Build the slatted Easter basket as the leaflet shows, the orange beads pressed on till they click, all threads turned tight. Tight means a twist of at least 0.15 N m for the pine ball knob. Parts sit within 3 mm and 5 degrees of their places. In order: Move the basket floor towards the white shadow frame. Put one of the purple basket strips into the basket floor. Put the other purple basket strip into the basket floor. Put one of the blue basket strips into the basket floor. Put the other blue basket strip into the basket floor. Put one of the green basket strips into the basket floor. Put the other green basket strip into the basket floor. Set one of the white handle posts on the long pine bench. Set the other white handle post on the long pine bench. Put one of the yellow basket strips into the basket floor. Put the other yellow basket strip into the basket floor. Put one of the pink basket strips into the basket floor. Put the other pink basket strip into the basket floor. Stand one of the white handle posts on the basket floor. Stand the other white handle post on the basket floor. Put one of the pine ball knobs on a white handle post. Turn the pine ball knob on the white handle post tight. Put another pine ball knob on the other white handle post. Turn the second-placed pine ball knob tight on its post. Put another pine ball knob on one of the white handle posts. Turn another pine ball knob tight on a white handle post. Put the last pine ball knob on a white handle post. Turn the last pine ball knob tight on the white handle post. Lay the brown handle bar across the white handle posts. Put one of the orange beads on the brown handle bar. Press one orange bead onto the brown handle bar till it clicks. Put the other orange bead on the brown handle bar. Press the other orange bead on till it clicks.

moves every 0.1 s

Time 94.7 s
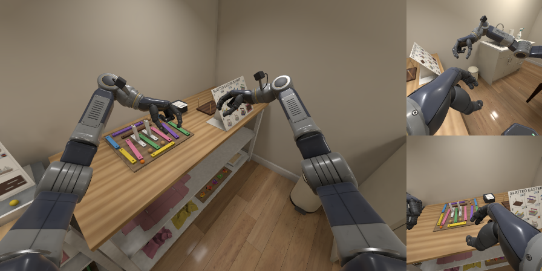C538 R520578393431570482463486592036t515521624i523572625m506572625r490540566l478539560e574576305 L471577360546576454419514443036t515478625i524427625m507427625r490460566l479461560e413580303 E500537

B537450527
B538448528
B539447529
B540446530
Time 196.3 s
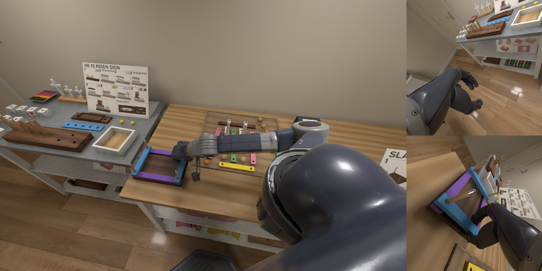C546 R477644349503593536402496517024t515526624i524565625m508566625r490543555l478542550e579583325 L365600243500600500570500428032t515477624i523430625m507430625r490460566l478461559e400605173 E466546

Rt500497500i500503500m499503500r500496504l501498506
Rt500499500r500499505l500498505
Rm499500500r500499503l500498508
Rm499500500r500501504l500499508
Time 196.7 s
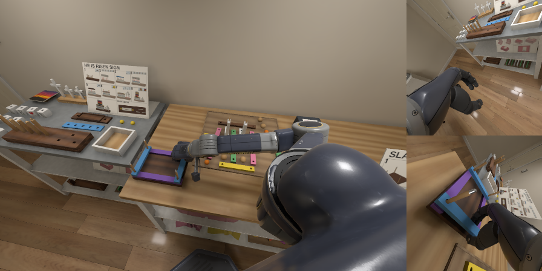C546 R477645349503593536402496517030t515524624i524568625m507569625r490541561l478539556e579583325 L365600243500600500570500428032t515477624i523430625m507430625r490460566l478461559e400605173 E466546

R501497500
R501491500i500501500r500500503l500500505
R501483500
R501474499r500499502l500500501
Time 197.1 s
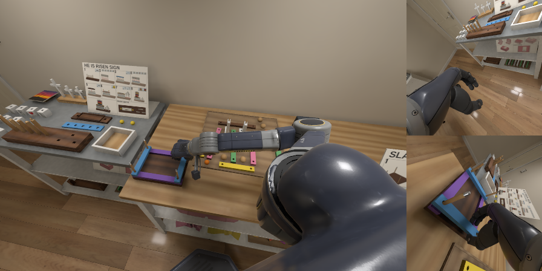C546 R478641349503593536402496518030t515524624i524569625m507569625r490541564l479539564e579581326 L365600243500600500570500428032t515477624i523430625m507430625r490460566l478461559e400605173 E466546

R500467499l501500499
R500464498l501499497e501471507
R504466499500503501500l500500498e503474503
R511472500499509501500l500500498
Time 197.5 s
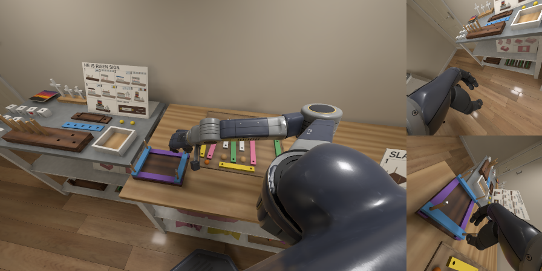C547 R478626349503593536402495519030t515524624i524569625m507569625r490540566l479538562e580570328 L365600243500600500570500428032t515477624i523430625m507430625r490460566l478461559e400605173 E466546

R523482502498518502500
R537494503497529503500l500500499
R547503504497538504500
R552506506497542504500l500501499e516522479
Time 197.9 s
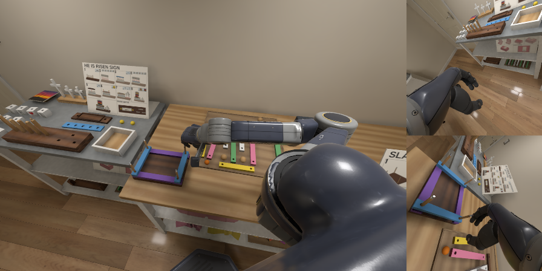C546 R493622350512595529418493557030t515524624i524569625m507569625r490540566l479538561e587575320 L365600243500600500570500428032t515477624i523430625m507430625r490460566l478461559e400605173 E466546

R554508506496543504500e513518480
R555509506496544503500e510520481
R555509506496544503500e506518483
R555509506497544503500e506518483
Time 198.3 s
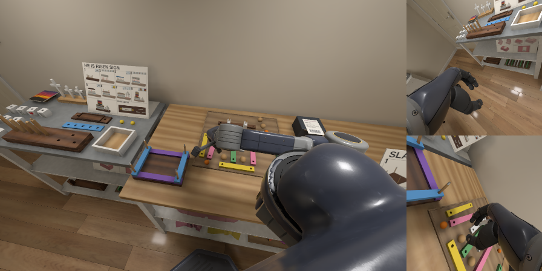C546 R517626352520597512471494595030t515524624i524569625m507569625r490540566l479539560e593583311 L365600243500600500570500428032t515477624i523430625m507430625r490460566l478461559e400605173 E466546

R556509506498544504500e504517482
R557509506499544504500e505516481
R557509505500544503500e503516483
R556509504502544503500e502516483
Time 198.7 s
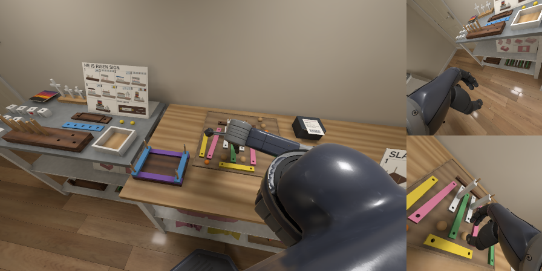C546 R541630355516599498536496593030t515524624i524569625m507569625r490540566l479539560e596590302 L365600243500600500570500428032t515477624i523430625m507430625r490460566l478461559e400605173 E466546

R556509504503544503500e501516483
R557509505504544503500e499515485
R557509504504544503500e497514487
R557509504504544503500e496513491
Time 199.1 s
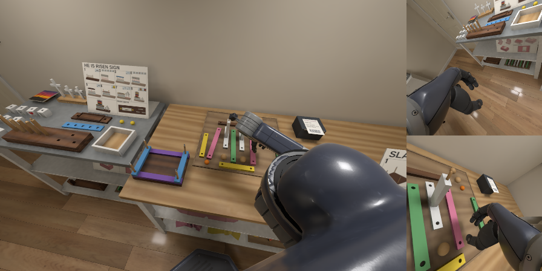C546 R565634357508600495587496550030t515524624i524569625m507569625r490540566l479539560e596597294 L365600243500600500570500428032t515477624i523430625m507430625r490460566l478461559e400605173 E466546

R555509504504543503500e497507496
R553510503504541502500e502497501
R544510502503535502500e503493503
R532510501502525501500e500499502
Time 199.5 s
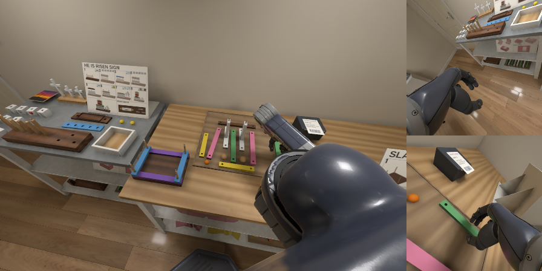C546 R585637358502600498600498497030t515524624i524569625m507569625r490540566l479539560e596597294 L365600243500600500570500428032t515477624i523430625m507430625r490460566l478461559e400605173 E466546

R518510500502514501500e498503500
R507509500501505500500
R502504499
R500501499500500500500
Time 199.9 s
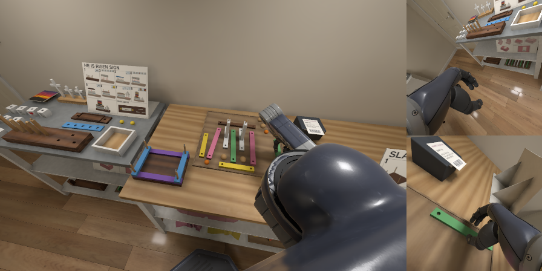C546 R592642359500600499598500478030t515524624i524569625m507569625r490540566l479539560e595598294 L365600243500600500570500428032t515477624i523430625m507430625r490460566l478461559e400605173 E466546

hold
hold
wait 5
R499500499
hold
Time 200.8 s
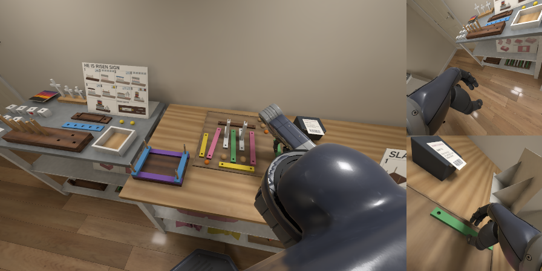C546 R592642359500600499598500478030t515524624i524569625m507569625r490540566l479539560e595598294 L365600243500600500570500428032t515477624i523430625m507430625r490460566l478461559e400605173 E466546

R500499499
hold
R501500499
R501504499
R500508499
R500511499501500500500
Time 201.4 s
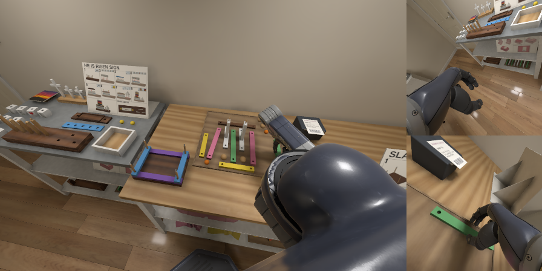C546 R592643359500600499598500478030t515524624i524569625m507569625r490540566l479539560e595599293 L365600243500600500570500428032t515477624i523430625m507430625r490460566l478461559e400605173 E466546

R500513500
R501511499
R500509499
R500506499
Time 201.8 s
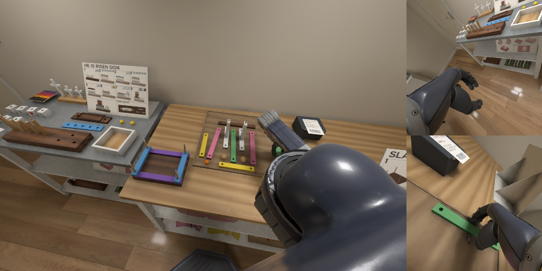C546 R592649359500600500598500478030t515524624i524569625m507569625r490540566l479539560e594602292 L365600243500600500570500428032t515477624i523430625m507430625r490460566l478461559e400605173 E466546

R500504499
hold
hold
R501500500
hold
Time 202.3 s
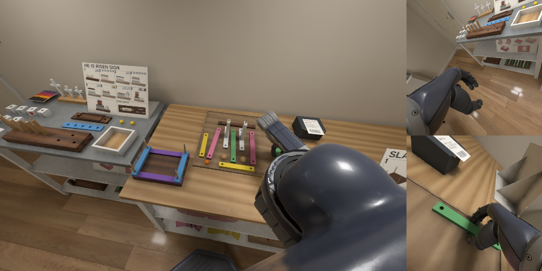C546 R592650359500600500598500478030t515524624i524569625m507569625r490540566l479539560e593602292 L365600243500600500570500428032t515477624i523430625m507430625r490460566l478461559e400605173 E466546

Re503496501
R500499499t500503500i500499500m500499500e509485504
Rt500507499i499497500m500497499r500500498l500500498e513474507
Rt499500500i500500501m500501500r500500501l501500500e514468509
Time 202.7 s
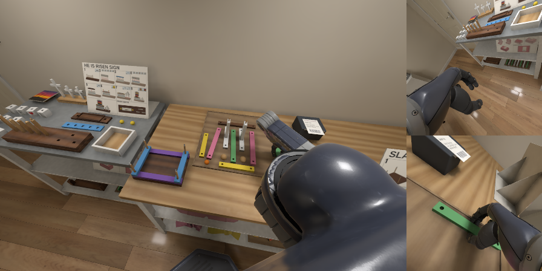C546 R592650359500600500598500478026t515527624i524568625m507568625r490540565l479539559e597596294 L365600243500600500570500428032t515477624i523430625m507430625r490460566l478461559e400605173 E466546

Ri500501500m500501500r500500501e512467510
Rt500496501l500500501e510466511
Re507465513
Re505464513
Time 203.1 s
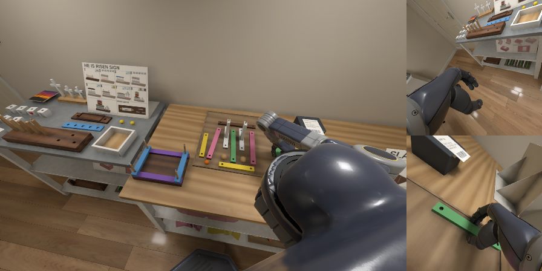C546 R592650359500600500598500478029t515525624i524569625m507569625r490540566l479539560e601581298 L365600243500600500570500428032t515477624i523430625m507430625r490460566l478461559e400605173 E466546

hold
Re500492504
hold
hold
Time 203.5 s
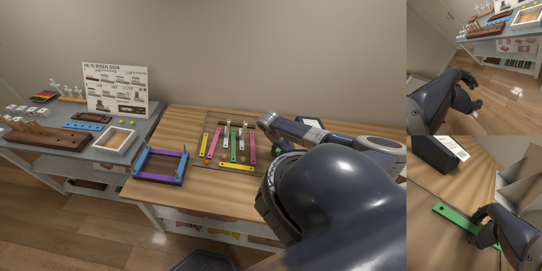C546 R592650359500600500598500478029t515525625i524569625m507569625r490540566l478539560e602575301 L365600243500600500570500428032t515477624i523430625m507430625r490460566l478461559e399605173 E466546

hold
Rt500506500i500496500m500496500
hold
Rt500506500i500496500m500496500
Rt500501500i500496500
Rt500504499i500499500
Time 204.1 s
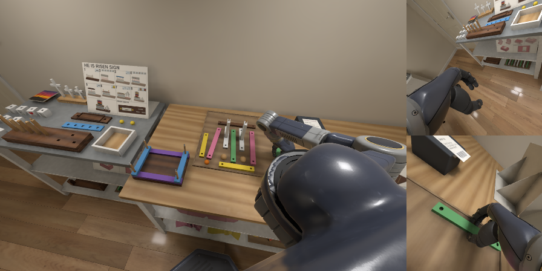C546 R592650359500600500598500478022t515528625i524565626m507565625r490540566l478539560e602575301 L365600243500600500570500428032t515477624i523430625m507430625r490460566l478461559e399605173 E466546

Rt501512496i499496498m499495498r500500498l500500498
Rt502520493i499492497m499492496r500500497l501500497
Rt502522493i498490497m499490496
R500497499t502520493r500500497l501501497
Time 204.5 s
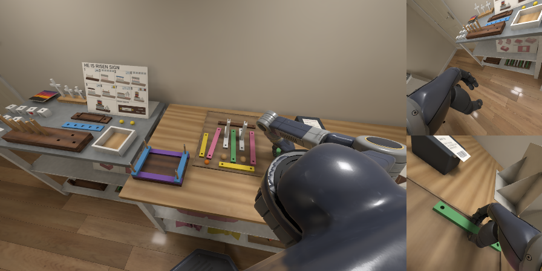C547 R592650359500600500598500478019t515531624i523565625m506565625r490540563l479539557e602575301 L365600243500600500570500428032t515477624i523430625m507430625r490460566l478461559e399605173 E466546

R499491499r500500497
R493481497500497500500t501519493l500500498
R483471495500494500500r500500497l500500498e503483500
R473464493500491500500e501464507
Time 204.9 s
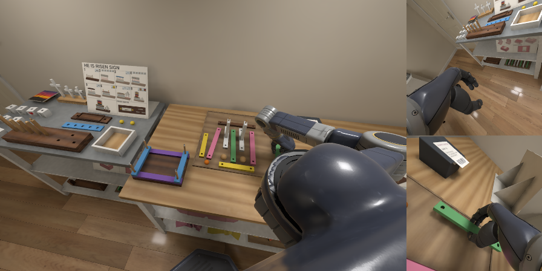C547 R586640357500600500599500484019t515531624i523565625m506565625r491540560l479540554e603571300 L365600243500600500570500428032t515477624i523430625m507430625r490460566l478461559e399605173 E466546

R465460492500489500500t501519494r500500497l500501498e495445515 Le500500501
R460459490500487500500e490445516
R458459490500486500500e486451514
R455465489500485500500r499501499l500501498e484462514
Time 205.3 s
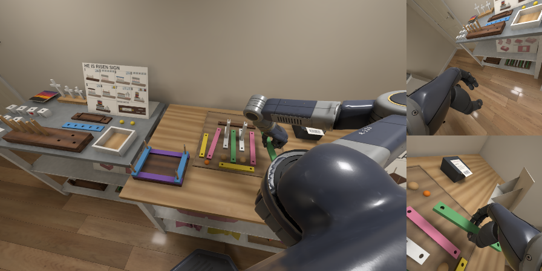C546 R569623354501600501600499504019t515531624i523565625m506565625r491540558l479541553e599548306 L365600243500600500570500428032t515477624i523430625m507430625r490460566l478461559e400605173 E466546

R452473488500484501500e483477516
R449482488499483501500e480491522
R445490488499482500500r500501499e476498529
R443495487500481500500e473508533
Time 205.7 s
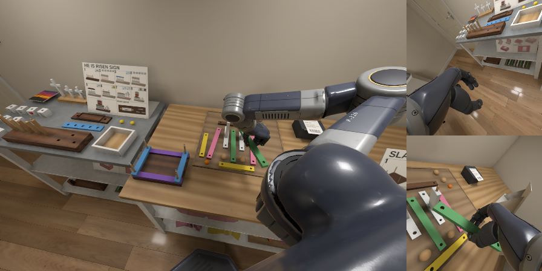C546 R548616349501600500596499527019t515531624i523565625m506565625r490541557l478542551e590542316 L365600243500600500570500428032t515477624i523430625m507430625r490460566l478461559e400605174 E466546

R442497487500481501500
R442498487499481501500r500502499
R443498487500481500500e455506533
R443499486500481500500e451502529
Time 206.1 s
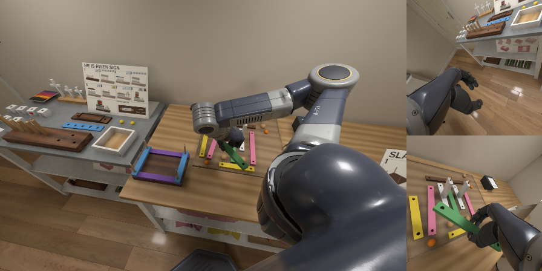C547 R520615343501600501582499557019t515531624i523565625m506565625r490543556l478542551e574546331 L365600243500600500570500428032t515477624i523430625m507430625r490460566l478461559e400605173 E466546

R443501486500481501500e447501524
R443502487500481501500e443493518
R443502487499481501500e441482511
R443502486499481501500e441478504
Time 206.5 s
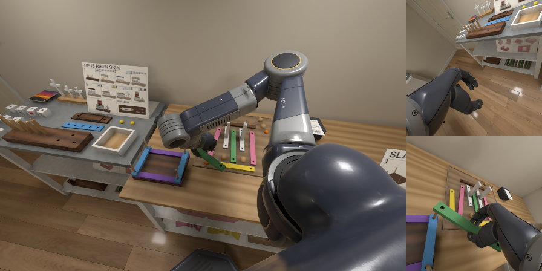C547 R494616337500600500562500578019t515531624i523565625m506565625r490543556l478542551e549542339 L365600243500600500570500428032t515477624i523430625m507430625r490460566l478461559e400605173 E466546

R443501486500481501500e445487501
R443501487500481501500e449499499
R443500488500481500500e452504497
R445500487500482500500e456506495
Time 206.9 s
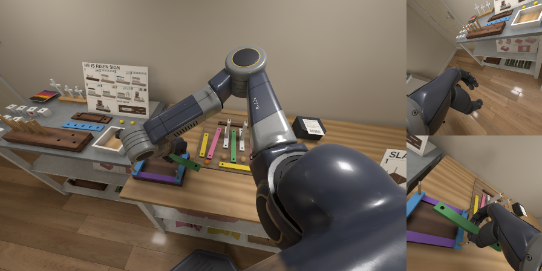C546 R468617332501600500537500593019t515531624i523565625m506565625r490543556l478542551e526540339 L365600243500600500570500428032t515477624i523430625m507430625r490460566l478461559e400605173 E466546

R448501487500482501500e462506493
R456503489500485501500e469506493
R470506493500489501500t500519494e479506495
R484507496500494501500
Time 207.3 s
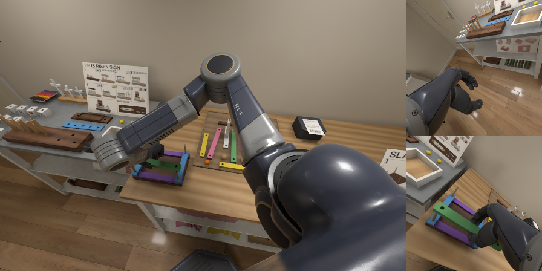C546 R451619328501600500518500598019t514531624i523565625m506565625r490543556l478542551e512542336 L365600243500600500570500428032t515477624i523430625m507430625r490460566l478461559e400605173 E466546

R495507499
R500504500500499501500
hold
R502500500
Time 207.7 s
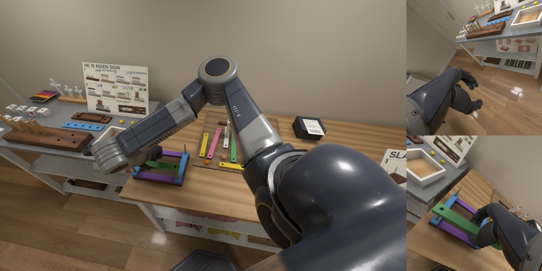C546 R450621328500600500516500599019t514531624i523565625m506565625r490543556l478542551e510544336 L365600243500600500570500428032t515477624i523430625m507430625r490460566l478461559e400605173 E466546

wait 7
R502499500
hold
hold
hold
R502501501501501501500
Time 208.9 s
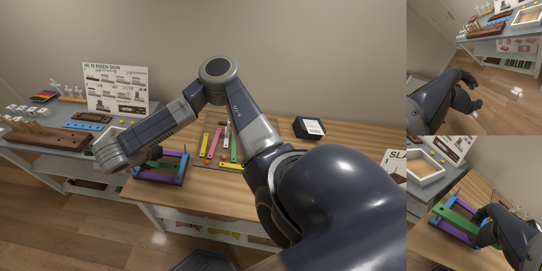C546 R450621328500600500517500599019t514531624i523565625m506565625r490543556l478542551e510544336 L365600243500600500570500428032t515477624i523430625m507430625r490460566l478461559e400605173 E466546

R502503502
R502506502t503519494m500490496
R501507502501501500500
R501507501
